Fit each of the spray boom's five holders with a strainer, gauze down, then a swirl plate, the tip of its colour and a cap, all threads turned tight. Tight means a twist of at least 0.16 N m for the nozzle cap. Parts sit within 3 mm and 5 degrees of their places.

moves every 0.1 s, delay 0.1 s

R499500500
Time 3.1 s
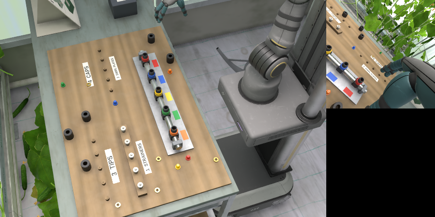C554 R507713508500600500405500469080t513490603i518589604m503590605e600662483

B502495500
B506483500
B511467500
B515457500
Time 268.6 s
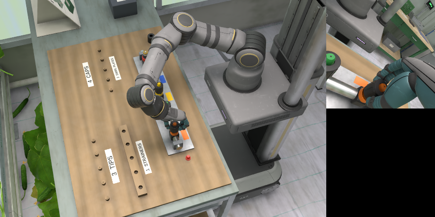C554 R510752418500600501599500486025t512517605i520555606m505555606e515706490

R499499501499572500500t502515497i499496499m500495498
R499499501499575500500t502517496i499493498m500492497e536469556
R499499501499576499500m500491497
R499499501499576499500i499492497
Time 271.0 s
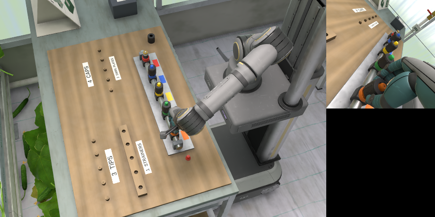C554 R509753419498600501499499600023t514519605i520555605m506554605e574682437

R500499500500550499500t499516496i499493498m499493497
R500499500499531499500
hold
hold
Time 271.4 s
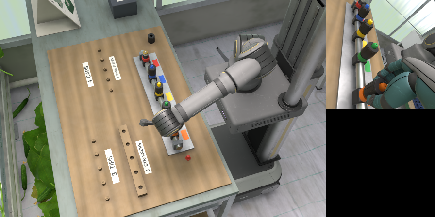C554 R509753419500600501543500590022t513520605i520555605m505555605e566687433

R501499501500501500500
hold
hold
R500499501500499500500t500515496
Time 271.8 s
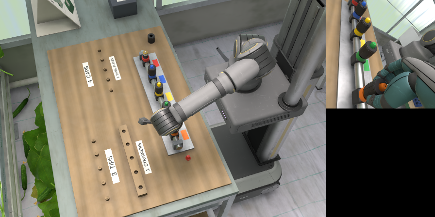C554 R509753419500600501544499590023t513520605i520555605m505555605e566687433

R500499501500498500500t500507499i499497499m500496499
R500499501500497500500t500499500i500501500m500501500
R501499501500496500500
R500499501500494500500t500499500i500502500m500502500
R500499501500485500500t500498500i500502500m500502500
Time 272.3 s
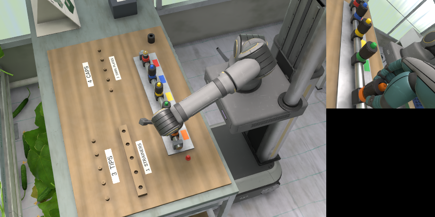C554 R510753419499600501541499591026t513518605i520557605m505556605e566687433

R499500501500472500500t500497500i500503500m500504500
R499500501500453500500t500496500i500505500m500506500e525480514
R499499500500438500500t500498500
R499499500500428500500e532463538
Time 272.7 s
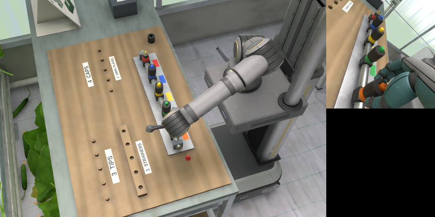C554 R509753419499600500498500600035t513515605i520562605m505562605e573682437

R499499500500424500500t500501500
R499499500500423500500e515460561
R499499500501423500500
R499500500501423500500
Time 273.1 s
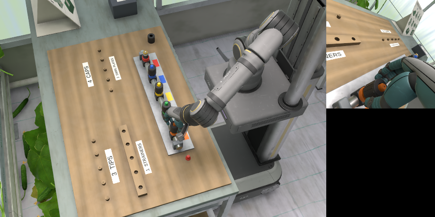C554 R509752419499600500415499553035t513515605i520563605m505563605e580669455

R500501499500423500500
R500502499500423499500e455487592
R501502499500423499500
R500499499500425500500
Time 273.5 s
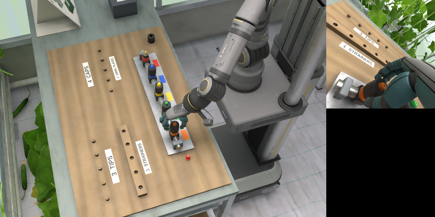C554 R509753418501600501402501478035t513515605i520563605m505563605e567663484

R500497500499428501500
R499498500499431501500
R498500501499434500500
R498502500500433500500
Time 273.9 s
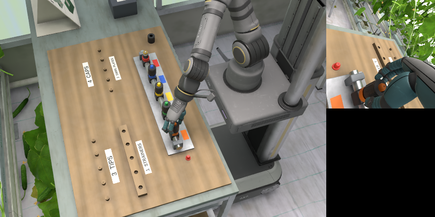C554 R509752418500600500449500414035t513515605i520563605m505563605e545677511

R499502500501430500500
R500502500501426500500
R501501500500423500500e447577478
R501501500500422500500
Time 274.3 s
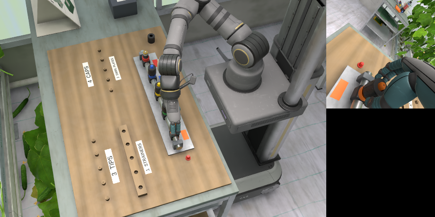C554 R509752418499600501528501404035t513515605i520563605m505563605e523708517

R501500501500422500500
R500500501500422500500e471522436
R500499501500422500500
R500499500500427500500e488492434
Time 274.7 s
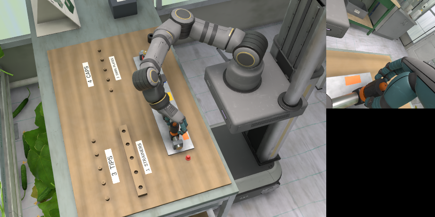C554 R510753418500600500593500462035t513515605i520563605m505563605e513718497

R500498500501438500500e498476446
R500497500501455500500e503472460
R499497500500474501500
hold
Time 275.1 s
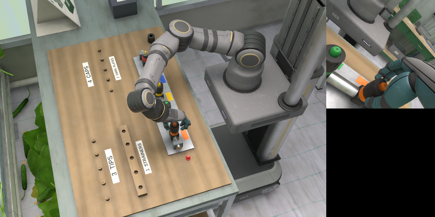C554 R510753418500600500597500523035t513515605i520563605m505563605e512712482

hold
hold
hold
R500500501500501500500t500506500i500495500m501495500e501495501
R500500501500502500500e502492501
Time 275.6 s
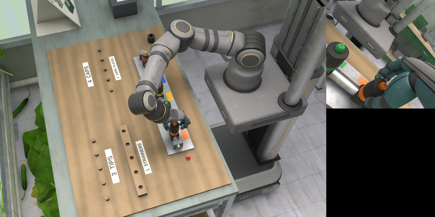C554 R509753418500600500597500524033t513516605i520562605m505562605e513711482

R500499501500506500500t499506500i500495500m500495500e504487504
R500499501500511500500t500501500i500495500m500494500
R500499501500524500500i500495500m500494500
R500500500500537500500t500503499i499499500m500499499
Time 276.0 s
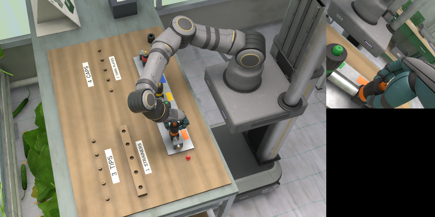C554 R510753418499600500599501512025t512518605i521556606m506556606e514707484

R499500500500553500500t501510497i499498499m500498498
R499500500500564500500t502516496i499496498m499496497e517483554
R499499500499572500500t502518496i499493498m499493498
R500498500499574500500t502516496
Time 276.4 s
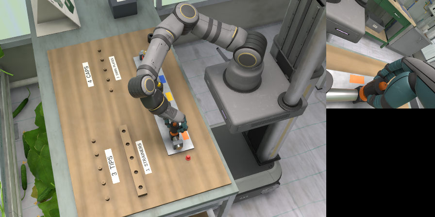C554 R509753418499600501585501448023t512521604i520557605m505556605e518702500

R500498500499575500500
R500499500499575500500
R500499500499575500500
R500498499499574500500
